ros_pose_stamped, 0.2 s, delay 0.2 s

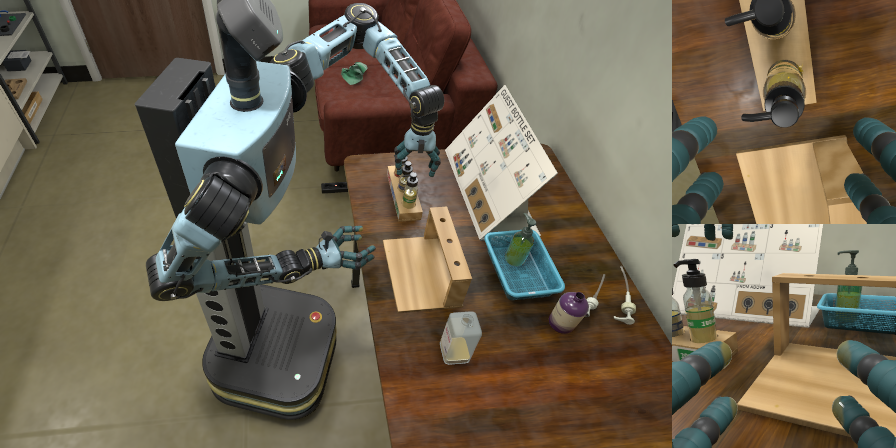R 308 51 103, 79 61 -5, 61 -79 0, 59, tips 19 -37 131, 19 38 131, -19 38 131, -19 -37 131. L 409 281 202, 0 -2 -100, 99 16 0, 76, tips 19 47 131, 19 -45 131, -19 -45 131, -19 46 131. Base. Camera 426 -781 1132, -15 64 -75, 97 23 0
right_pose: {position: {x: 0.3082, y: 0.0514, z: 0.1034}, orientation: {x: -0.686, y: -0.232, z: -0.654, w: 0.220}}
right_gripper: {position: 0.0586}
right_thumb: {thumb_x: 0.0187, thumb_y: -0.0371, thumb_z: 0.1313}
right_index: {index_x: 0.0186, index_y: 0.0377, index_z: 0.1313}
right_middle: {middle_x: -0.0186, middle_y: 0.0377, middle_z: 0.1314}
right_ring: {ring_x: -0.0186, ring_y: -0.0371, ring_z: 0.1313}
left_pose: {position: {x: 0.4085, y: 0.2813, z: 0.2019}, orientation: {x: 0.647, y: 0.762, z: -0.007, w: 0.007}}
left_gripper: {position: 0.0760}
left_thumb: {thumb_x: 0.0186, thumb_y: 0.0468, thumb_z: 0.1312}
left_index: {index_x: 0.0186, index_y: -0.0455, index_z: 0.1310}
left_middle: {middle_x: -0.0186, middle_y: -0.0453, middle_z: 0.1310}
left_ring: {ring_x: -0.0186, ring_y: 0.0456, ring_z: 0.1310}
base: {forward: 0.0000, left: 0.0000, turn_left: 0.000}

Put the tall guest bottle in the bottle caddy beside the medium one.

right_pose: {position: {x: 0.3047, y: 0.0476, z: 0.1080}, orientation: {x: -0.684, y: -0.231, z: -0.656, w: 0.221}}
right_gripper: {position: 0.0581}
right_thumb: {thumb_x: 0.0187, thumb_y: -0.0375, thumb_z: 0.1312}
right_index: {index_x: 0.0186, index_y: 0.0380, index_z: 0.1312}
right_middle: {middle_x: -0.0186, middle_y: 0.0378, middle_z: 0.1312}
right_ring: {ring_x: -0.0186, ring_y: -0.0367, ring_z: 0.1313}
left_pose: {position: {x: 0.4021, y: 0.1820, z: 0.2403}, orientation: {x: 0.648, y: 0.762, z: -0.008, w: 0.005}}
left_gripper: {position: 0.0799}
left_thumb: {thumb_x: 0.0186, thumb_y: 0.0481, thumb_z: 0.1311}
left_index: {index_x: 0.0186, index_y: -0.0479, index_z: 0.1308}
left_middle: {middle_x: -0.0186, middle_y: -0.0478, middle_z: 0.1308}
left_ring: {ring_x: -0.0186, ring_y: 0.0481, ring_z: 0.1308}
base: {forward: -0.0001, left: -0.0001, turn_left: 0.000}
